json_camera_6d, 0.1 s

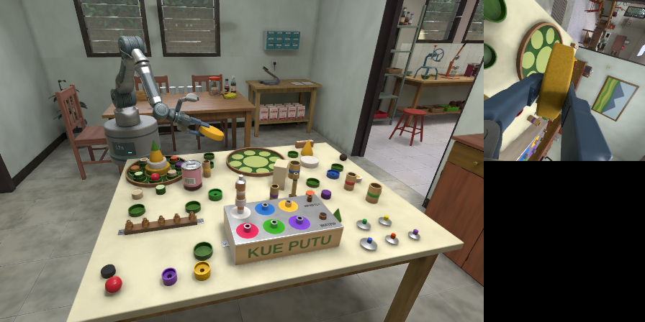R -190 -185 1373, 89 25 38, 39 -86 -33, 35. Base. Camera 694, 1 -89 -45
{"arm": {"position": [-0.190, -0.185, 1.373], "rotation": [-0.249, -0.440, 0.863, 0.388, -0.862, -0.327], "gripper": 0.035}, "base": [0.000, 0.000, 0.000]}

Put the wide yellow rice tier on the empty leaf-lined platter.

{"arm": {"position": [-0.190, -0.185, 1.372], "rotation": [-0.249, -0.440, 0.863, 0.385, -0.862, -0.328], "gripper": 0.034}, "base": [-0.002, 0.006, 0.000]}
